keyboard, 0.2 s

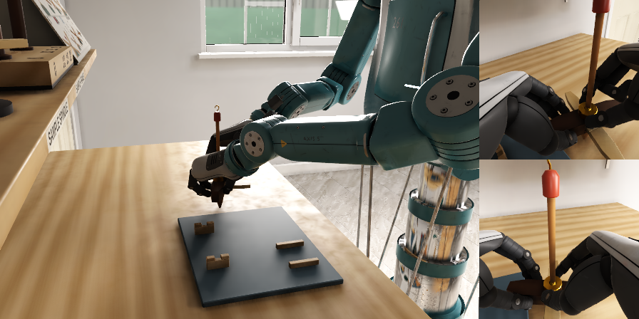R -41 314 814, -23 76 -61, -93 0 36, 11, tips 16 28 124, 16 63 125, 6 45 62. L -45 329 773, 6 80 60, 100 0 -10, 20, tips 15 -27 124, 24 -63 125, 6 -63 125. Base. Camera 388, 0 33 95, 100 -1 0

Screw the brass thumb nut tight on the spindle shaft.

R> x11 L> thumb -1 16 4 index 1 -8 2 middle 0 -9 3
